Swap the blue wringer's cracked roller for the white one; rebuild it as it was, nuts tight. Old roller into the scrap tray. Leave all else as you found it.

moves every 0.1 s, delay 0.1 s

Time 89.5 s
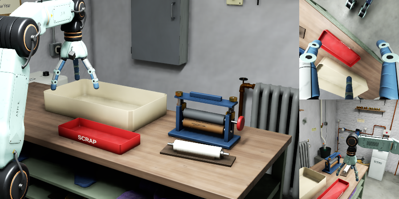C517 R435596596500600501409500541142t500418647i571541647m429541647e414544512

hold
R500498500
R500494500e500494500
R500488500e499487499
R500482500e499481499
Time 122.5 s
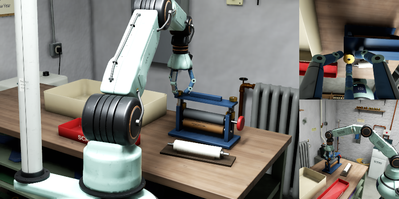C517 R528615635500600500542500409035t500475646i522512646m477512647e502533555

R500500500500550500500
R500500500500531500500
hold
hold
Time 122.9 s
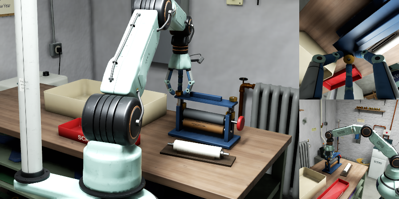C517 R528615635500600500486500401035t500475646i522512646m477512647e502533555

R500500500500500500500
hold
Rt500504501i496499501m505498500
hold
Rt500504500i496498500m505497499
Rt500506500i495497500m505497500
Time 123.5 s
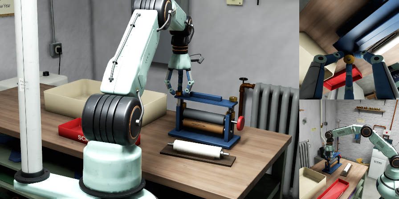C517 R528615635500600500485500401030t500477647i520512647m480511647e502533555

Rt500501500i495497500m501500500
Rt500502499i498499499m502499499
Rt500506497i493495496m509495496
Rt500512494i488492492m515491492
R500500500500499500500t500510495i489493494m513492493
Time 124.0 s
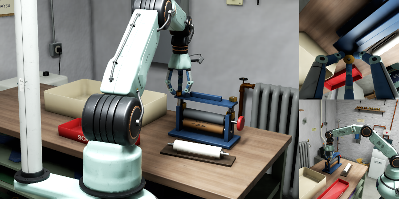C517 R528615635500600500485500401025t500480647i517510646m482510647e502533555

R500500500500491500500
R500500500500481500500t500509496m512493494
R500499500500466500500
R500499500500452500500
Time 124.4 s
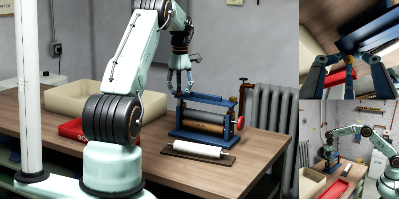C517 R528615635500600500507500400024t500480646i517510646m482510646e502533555

R500500500500447500500t500511496i488493494m513493493
R500499500500445501500t500512495i486492493m515492492
R500499500500446501500t500513494i485491492m517491491
R500500500500446500500
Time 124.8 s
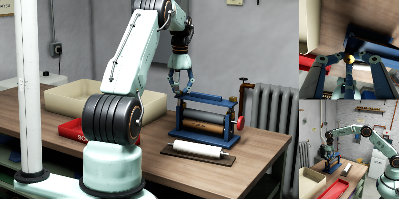C517 R528615635500600500576500435024t500480646i517510646m482510646e502533555

R500499500500445500500
R500499500500446500500
R500500500500446501500
R500499499500446501500
